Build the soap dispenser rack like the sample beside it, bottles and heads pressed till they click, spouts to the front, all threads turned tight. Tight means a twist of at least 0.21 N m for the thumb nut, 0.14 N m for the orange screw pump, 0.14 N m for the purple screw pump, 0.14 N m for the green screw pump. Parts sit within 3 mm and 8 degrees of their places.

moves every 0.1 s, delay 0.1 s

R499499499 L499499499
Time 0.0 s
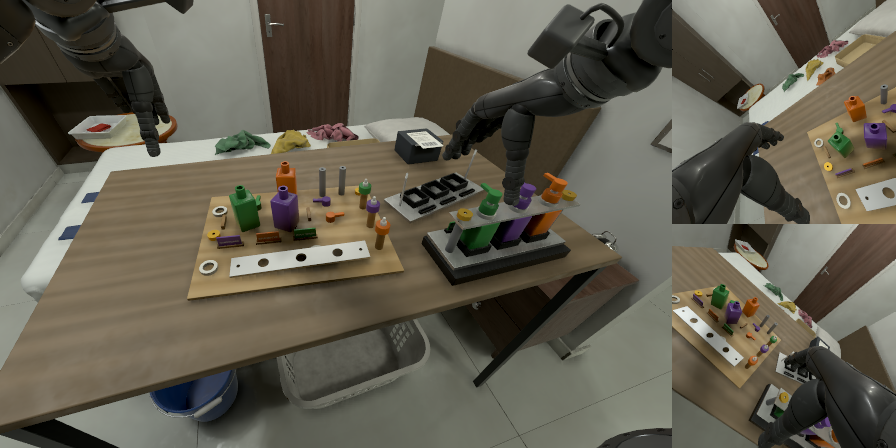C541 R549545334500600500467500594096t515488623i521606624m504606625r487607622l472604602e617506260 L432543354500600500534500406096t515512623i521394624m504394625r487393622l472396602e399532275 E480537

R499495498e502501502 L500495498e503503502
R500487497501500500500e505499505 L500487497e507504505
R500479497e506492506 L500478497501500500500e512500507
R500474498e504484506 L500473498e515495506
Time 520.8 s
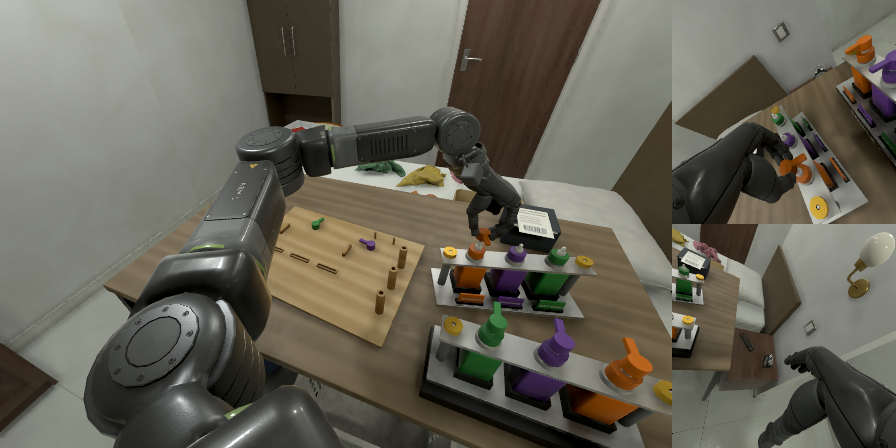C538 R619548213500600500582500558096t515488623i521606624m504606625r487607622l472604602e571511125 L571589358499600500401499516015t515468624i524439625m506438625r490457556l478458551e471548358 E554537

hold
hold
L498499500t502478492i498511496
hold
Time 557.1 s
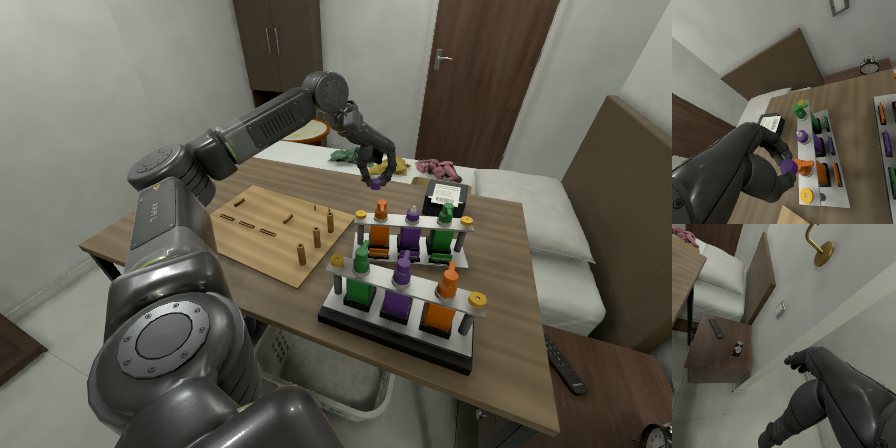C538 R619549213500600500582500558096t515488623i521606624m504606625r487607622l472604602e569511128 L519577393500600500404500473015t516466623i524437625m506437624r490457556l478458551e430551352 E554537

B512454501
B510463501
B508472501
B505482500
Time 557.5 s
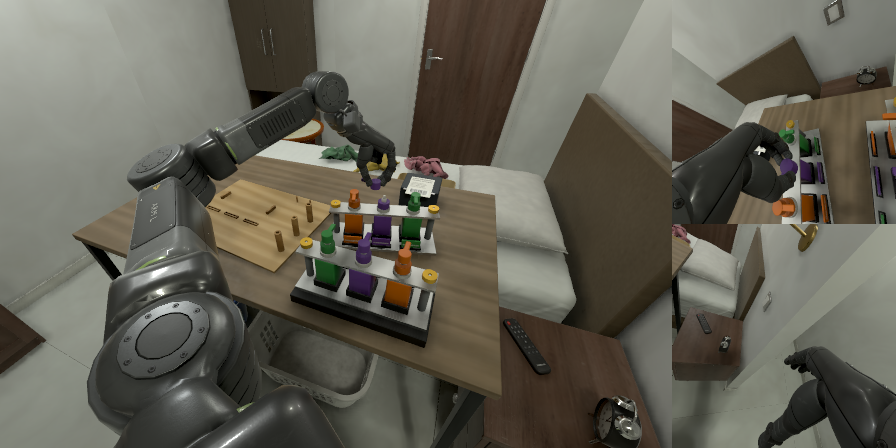C538 R619549213499600500582500558096t515488623i521606624m504606625r487607622l472604602e569512128 L519577393500600500404500473015t516466623i524437625m506437624r490457556l478458551e431551352 E554537

B502492500
hold
hold
B500500500
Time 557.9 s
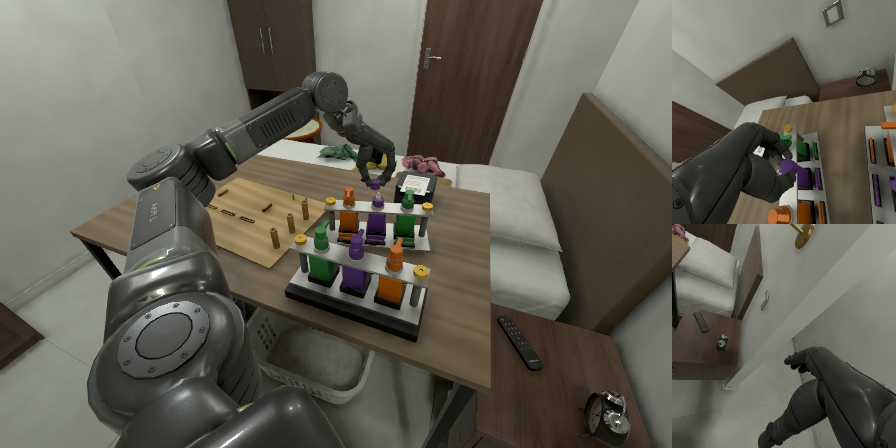C538 R619549213500600500582500558096t515488623i521606624m504606625r487607622l472604602e571511126 L519577393500600500404500473015t516466623i524437625m506437624r490457556l478458551e433551350 E554537

hold
hold
hold
Lt501475489
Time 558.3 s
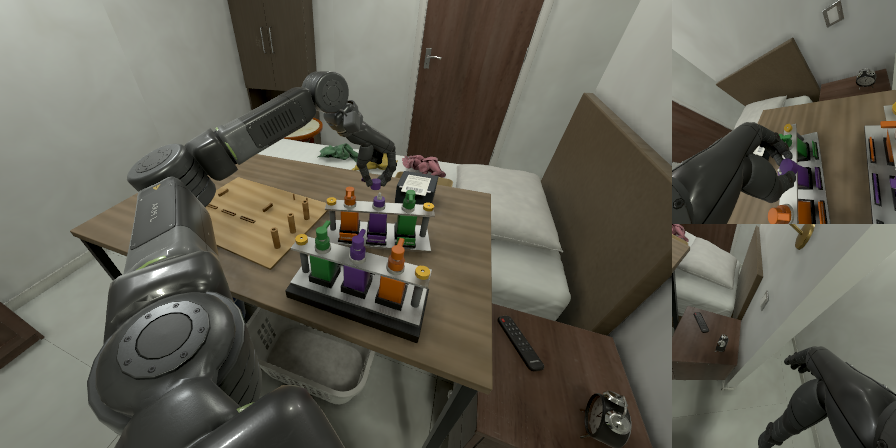C538 R619549213500600500582500558096t515488623i521606624m504606625r487607622l472604602e572512125 L520577393500600500404500473015t516466623i524437625m506437624r490457556l478458551e433551350 E554537

hold
hold
L501498501500497500500
L502496501500493500500
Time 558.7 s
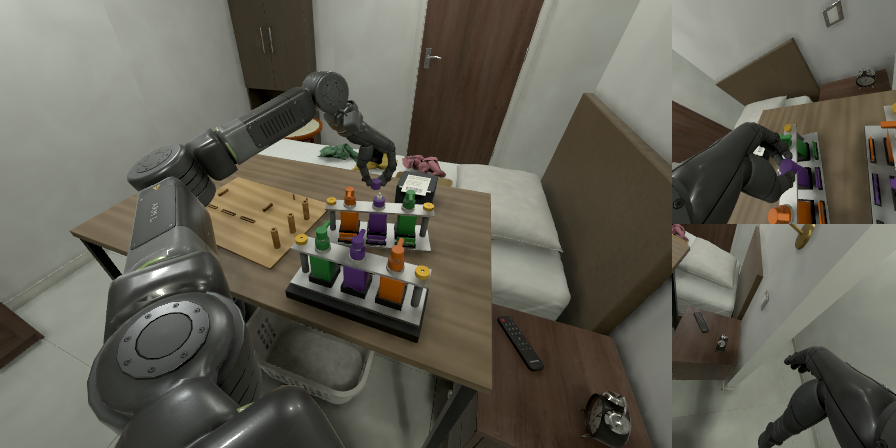C538 R619549213500600500582500558096t515488623i521606624m504606625r487607622l472604602e572512125 L520577393500600500404500473015t515466623i524437625m506436624r490457556l478458551e433551350 E554537

L502494503500488500500
L503494506500484500500
L503494508500481500500
L504495509500480500500
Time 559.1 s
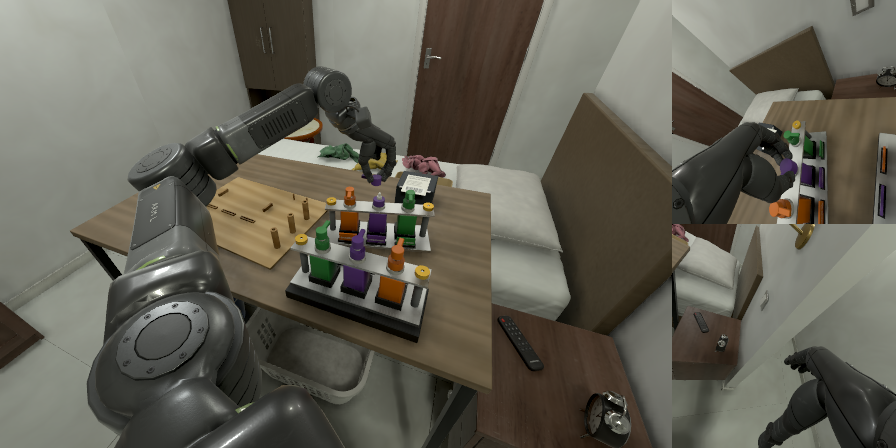C538 R619549213500600500582500558096t515488623i521606624m504606625r487607622l472604602e572512125 L520575395500600500411500455015t515466623i524437625m506436624r490457556l478458551e433551350 E554537

L504495510500480500500
L504496510500480500500
L504497510501479501500
L504499510501479501500
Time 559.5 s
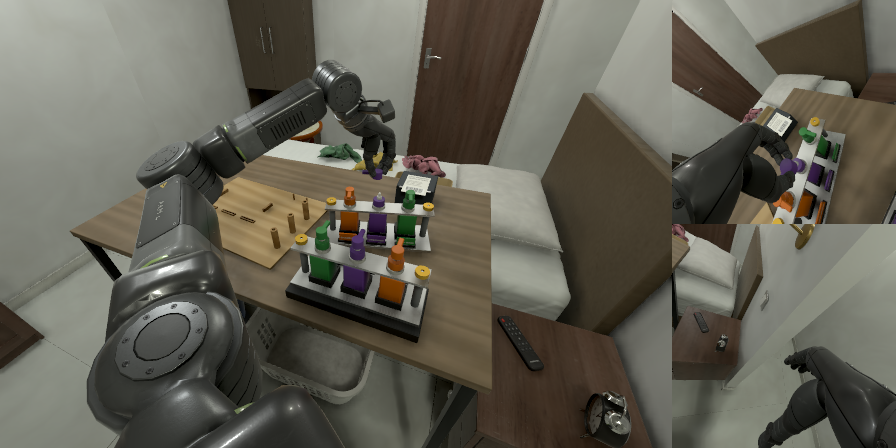C538 R619549213500600500582500558096t515488623i521606624m504606625r487607622l472604602e572512125 L521574399501600500427500432015t515466623i524437625m506436624r490457556l478458551e436551351 E554537

L504500510500479500500
L504501510500479500500
L504502510500480500500
L504503510500480500500
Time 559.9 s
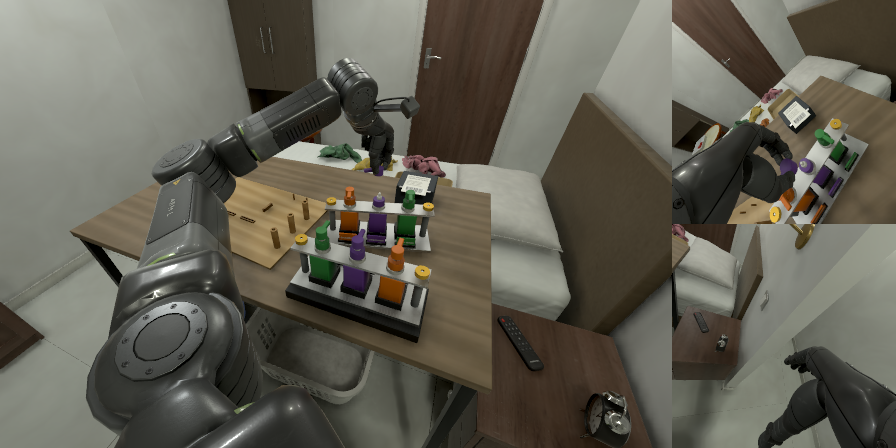C538 R619549213500600500582500558096t515488623i521606624m504606625r487607622l472604602e572511125 L523574403500600500450500413015t515466623i524437625m506436624r490457556l478458551e441551353 E554537

L503505509500480500500
L504506508500480501500
L503507507500479501500e517497505
L503507507500479500500
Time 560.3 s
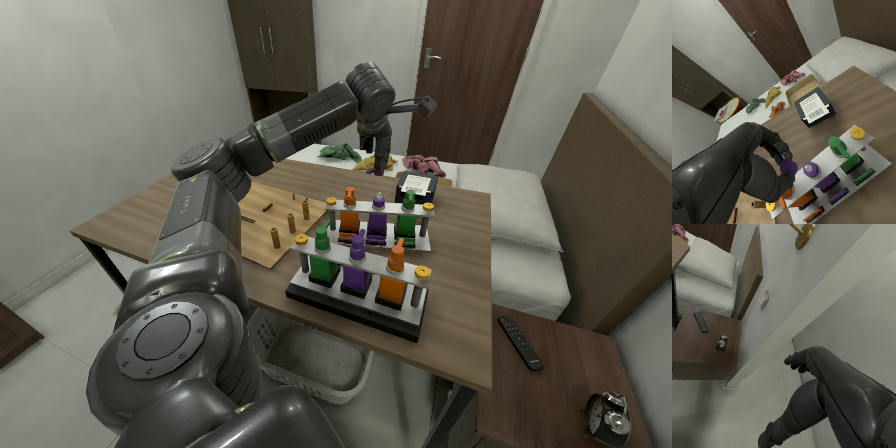C538 R619549213500600500582500558096t515488623i521606624m504606625r487607622l472604602e572511125 L524576407500600500477500403015t515466623i524437625m506436624r490457556l478458551e447551355 E554537

L502507506501480500500t503476490i497515495
L502509505501480500500
L502510503500480500500
L501509503500479500500
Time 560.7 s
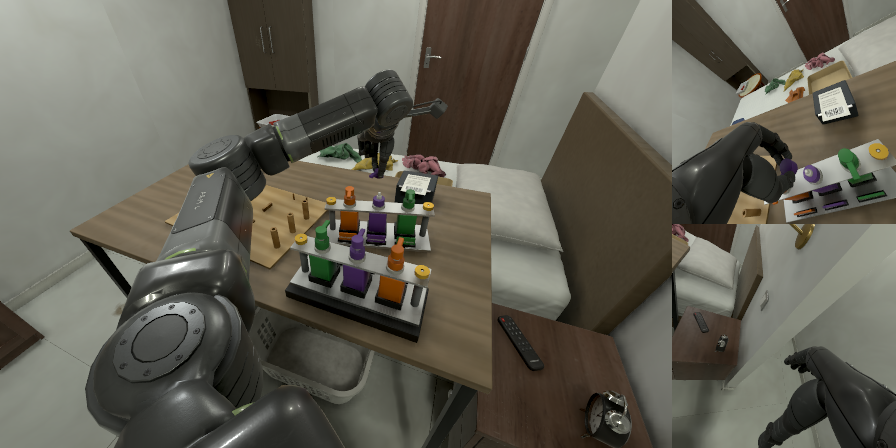C538 R619549213500600500582500558096t515488623i521606624m504606625r487607622l472604602e572511125 L525580409501600500506500400015t515466623i523436625m506436624r490457556l478458551e453551357 E554537

L501510503500479501500
L501510502500480501500
L501510501500480500500
L501510501500480500500
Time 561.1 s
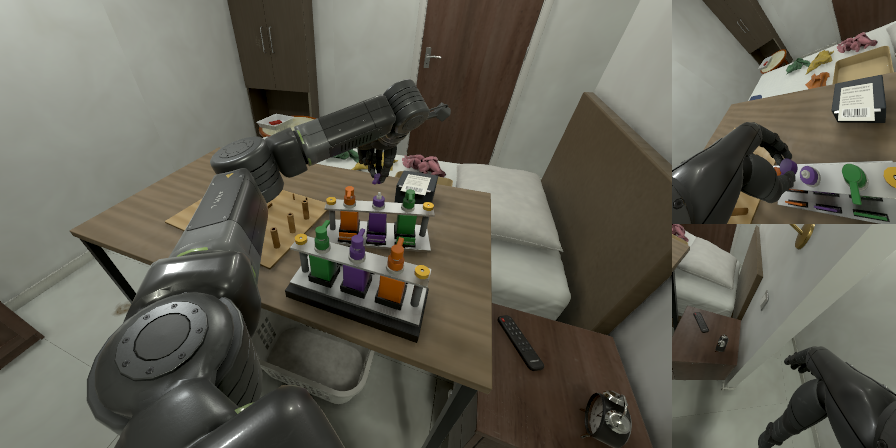C538 R619549213500600500582500558096t515488623i521606624m504606625r487607622l472604602e571511125 L525584410500600500535500406015t515466623i523436625m506436624r490457556l478458551e461552358 E554537

L501510501500480500500
L501509500500482501500
L500506500500486501500
L500504500500490500500
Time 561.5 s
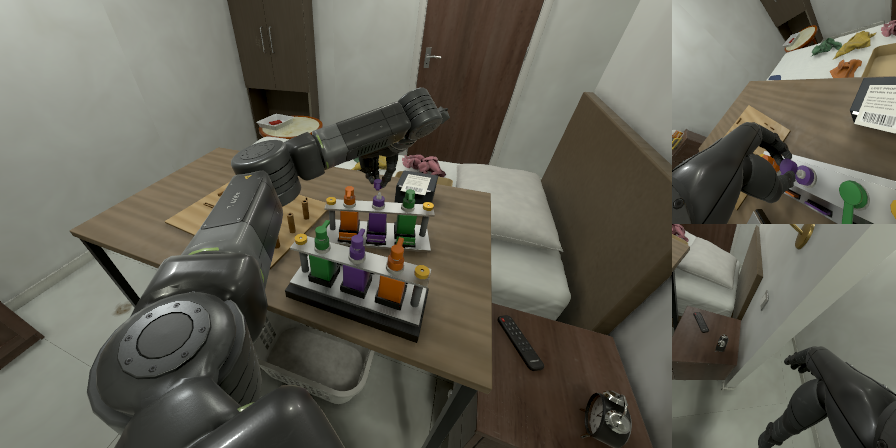C538 R619549213500600500582500558096t515488623i521606624m504606625r487607622l472604602e571511125 L525588411500600500559500419015t515466623i523436625m506436624r490457556l478458551e468553358 E554537

hold
hold
hold
hold
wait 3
